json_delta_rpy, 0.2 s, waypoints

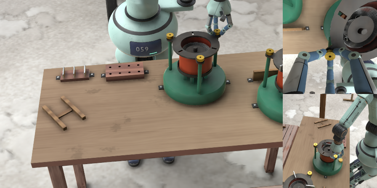R 278 279 229, 0 -1 -100, -53 -85 0, 21, tips 0 -18 145, 17 9 146, -16 10 146. Base. Camera 1838 -93 1289, -75 2 -66, 8 100 -5

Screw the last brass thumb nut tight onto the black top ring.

{"arm": {"position": {"x": -0.5, "y": 0.9, "z": 0.9}, "rotation": {"roll": 0.0, "pitch": 0.0, "yaw": 0.4}, "grip": 0.05, "thumb": {"thumb_x": 0.0, "thumb_y": 5.0, "thumb_z": -2.0}, "index": {"index_x": -8.0, "index_y": -3.0, "index_z": -3.0}, "middle": {"middle_x": 7.0, "middle_y": -4.0, "middle_z": -3.0}}, "base": {"forward": -0.1, "left": -0.1, "turn_left": 0.0}}
